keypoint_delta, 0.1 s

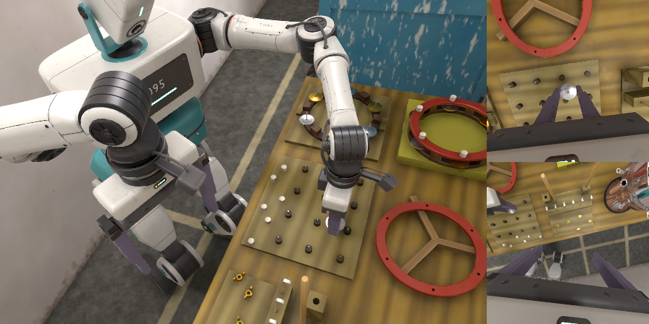R -157 502 287, 0 100 0, -69 0 -72, 128. L 131 760 444, 0 100 -1, -38 -1 -93, 43. Base. Camera 820, -8 76 64, 99 11 0

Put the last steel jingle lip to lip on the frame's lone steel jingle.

R500500500500500500500500500 L497498553501500507497500498 B500500500
